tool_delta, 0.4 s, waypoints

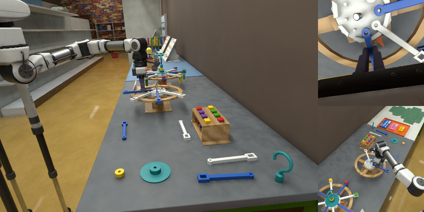R -102 291 1004, 0 100 1, 7 1 -100, 11. Base. Camera 402, -2 36 93, 100 6 0

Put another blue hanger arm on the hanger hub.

R501500505500501500519
